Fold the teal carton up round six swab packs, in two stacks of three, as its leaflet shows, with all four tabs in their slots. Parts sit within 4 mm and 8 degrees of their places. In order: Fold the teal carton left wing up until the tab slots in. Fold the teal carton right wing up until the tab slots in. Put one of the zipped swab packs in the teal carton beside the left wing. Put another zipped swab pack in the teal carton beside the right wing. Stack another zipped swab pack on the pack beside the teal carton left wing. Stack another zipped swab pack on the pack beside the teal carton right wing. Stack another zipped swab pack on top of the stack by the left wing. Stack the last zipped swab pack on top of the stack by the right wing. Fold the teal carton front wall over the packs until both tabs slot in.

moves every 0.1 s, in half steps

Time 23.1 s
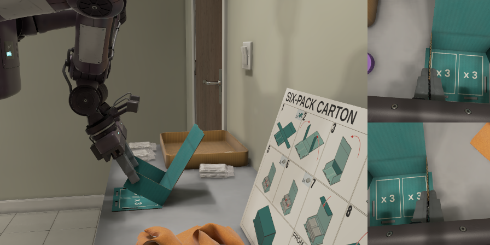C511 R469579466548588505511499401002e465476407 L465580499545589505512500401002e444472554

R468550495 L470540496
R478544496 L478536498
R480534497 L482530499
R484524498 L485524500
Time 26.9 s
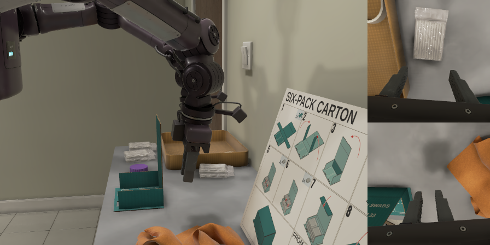C511 R500570449484598515513517402021e459471392 L508577524507600500492500400069e444473556

L516498502
R497498503
hold
hold
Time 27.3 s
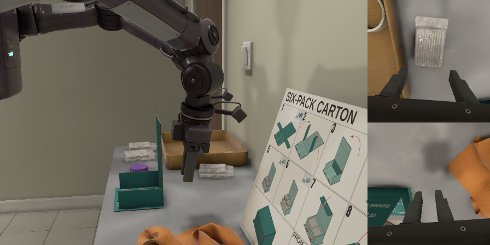C511 R500570449484598515513517402021e459471392 L512577525507600500492500400069e445474554

hold
L496516501500500500497
L493536502e506538502
L493546502
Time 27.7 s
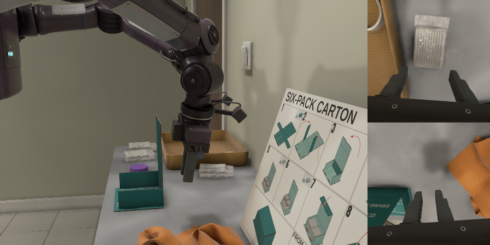C511 R500570449484598515513517402021e459471392 L511581524507600500492500400069e445478554

L495546505
L495540503
L496532501
L496518499
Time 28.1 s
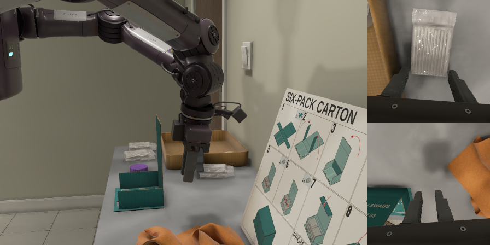C511 R500570449484598515513517402021e459471392 L511590525506600500492500400066e446484553

hold
hold
L497496503498502499486
hold
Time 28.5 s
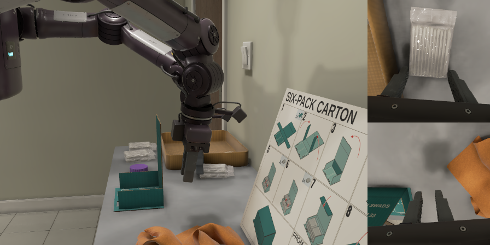C511 R500570449484598515513517402021e459471392 L511591525507600500492500400066e446485553

L498498501
hold
hold
hold
